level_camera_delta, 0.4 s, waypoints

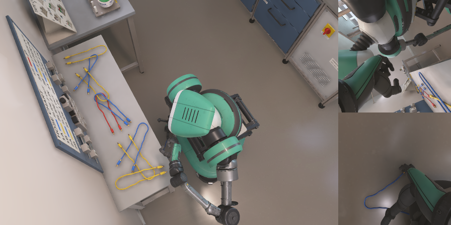R -71 2129 619, -13 63 -77, -12 76 64, 96, tips 16 -36 107, 21 130 107, 4 130 108, -12 131 105, -31 125 83. L -56 1298 344, -73 30 62, -64 0 -76, 14, tips 18 -26 106, 17 -68 108, 6 -43 74, -10 -40 66, -21 -39 60. Base. Camera 2209, -2 93 36, 100 2 0

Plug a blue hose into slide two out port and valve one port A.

R498480490t499500500i500500500m500500500r499501500l500500500 L500500500500500500499t500500500m500501500r500501500l500500499 B500500500
